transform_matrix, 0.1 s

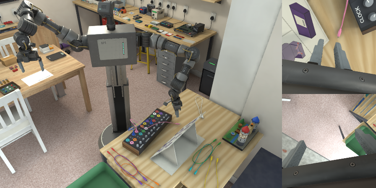R 372 -512 1387, 0 0 -100, 0 100 0, 110. L 442 449 941, 13 13 -98, -99 1 -13, 24. Base. Camera 1636 53 2115, -78 8 -62, 11 99 -2
right matrix: -1.000 0.000 0.000 0.372 0.000 1.000 0.000 -0.512 0.000 0.000 -1.000 1.387; gripper: 0.110
left matrix: 0.006 -0.991 0.134 0.442 -0.991 0.011 0.132 0.449 -0.133 -0.133 -0.982 0.941; gripper: 0.024
base: 0.000 0.000 0.000

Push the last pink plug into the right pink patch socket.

right matrix: -1.000 0.000 0.000 0.373 0.000 1.000 0.000 -0.513 0.000 0.000 -1.000 1.387
left matrix: -0.200 -0.978 0.062 0.423 -0.968 0.207 0.144 0.473 -0.154 -0.031 -0.988 0.911
